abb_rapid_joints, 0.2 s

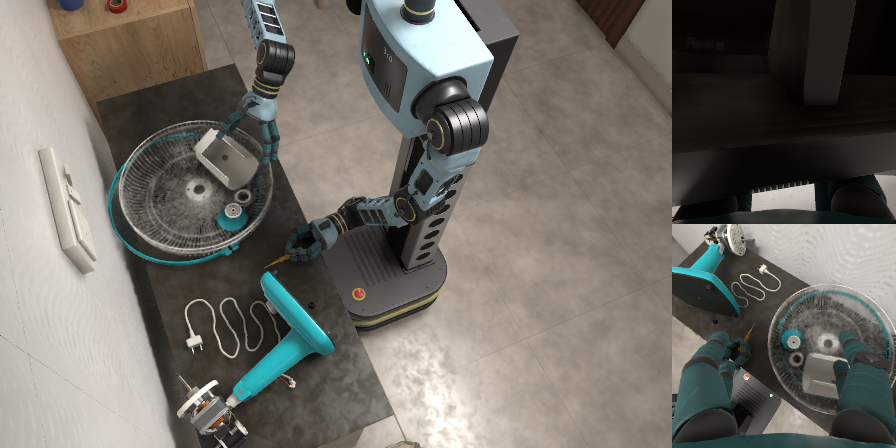R joints 55 47 -73 135 -140 75 -41, 419 -49 1071, 49 34 -81, 57 -82 0, 112, tips 19 -66 131, 19 66 131, -19 66 131, -19 -66 131. L joints 4 4 -75 40 -90 -80 53, 379 115 778, 98 17 -6, -17 99 0, 8, tips 18 11 131, 19 -13 131, -19 -6 130, -19 5 130. Torso joints 835. Camera 596 772 2234, -22 -42 -88, -92 39 4
T_ROB_R: MoveAbsJ [54.7,47.2,-72.8,135.0,-140.4,74.8,-41.3], vmax, fine, tool0;
T_ROB_R: g_MoveTo 111.7;
T_ROB_R: Set_thumb [18.6,-65.8,131.2];
T_ROB_R: Set_index [18.6,65.7,131.0];
T_ROB_R: Set_middle [-18.6,65.7,131.0];
T_ROB_R: Set_ring [-18.6,-66.2,131.2];
T_ROB_L: MoveAbsJ [4.0,3.7,-74.6,39.6,-89.6,-80.3,53.3], vmax, fine, tool0;
T_ROB_L: g_MoveTo 7.7;
T_ROB_L: Set_thumb [18.3,11.4,131.3];
T_ROB_L: Set_index [18.6,-12.5,130.8];
T_ROB_L: Set_middle [-18.6,-5.6,130.0];
T_ROB_L: Set_ring [-18.6,5.4,130.4];
Set_torso [834.8];

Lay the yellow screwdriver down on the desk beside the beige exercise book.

T_ROB_R: Set_thumb [18.6,-65.8,131.5];
T_ROB_R: Set_index [18.6,65.7,131.5];
T_ROB_R: Set_middle [-18.6,65.7,131.5];
T_ROB_R: Set_ring [-18.6,-66.3,131.5];
T_ROB_L: MoveAbsJ [4.3,2.6,-74.7,37.2,-89.7,-80.3,54.5], vmax, fine, tool0;
T_ROB_L: g_MoveTo 0.0;
T_ROB_L: Set_thumb [18.4,-0.6,126.3];
T_ROB_L: Set_index [21.6,5.9,122.8];
T_ROB_L: Set_middle [-18.6,8.0,122.6];
T_ROB_L: Set_ring [-18.6,-9.2,122.9];
